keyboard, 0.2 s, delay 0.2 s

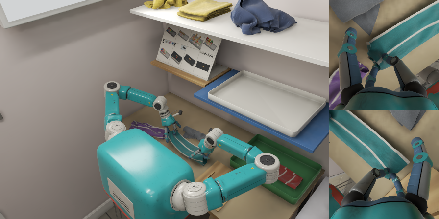R 112 1079 1052, -26 88 41, 43 48 -76, 0, tips 0 11 117, 75 0 122, 0 24 121, -76 0 122. L -36 1081 1222, 31 93 -19, 80 -36 -48, 0, tips 0 2 124, 75 0 122, 0 -12 125, -76 0 122. Base. Camera 1153, -5 59 80, 100 8 0

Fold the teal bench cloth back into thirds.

R> a5 f11 s3 k3 q1 l2 x1 L> a5 f9 s3 i1 e1 j2 x1
